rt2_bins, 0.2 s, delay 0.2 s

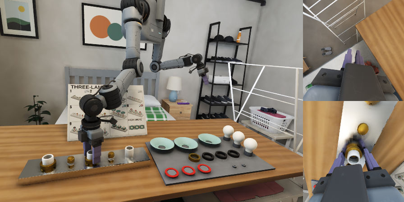R 133 -672 49, 0 0 -100, -93 36 0, 62. L 438 301 271, 48 13 -87, -4 -98 -17, 14. Base. Camera 558 -1138 446, -37 90 -26, 92 40 8

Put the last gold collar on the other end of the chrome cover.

0 139 135 142 127 128 131 87 128 128 128 128 128 128 217 128 128 128
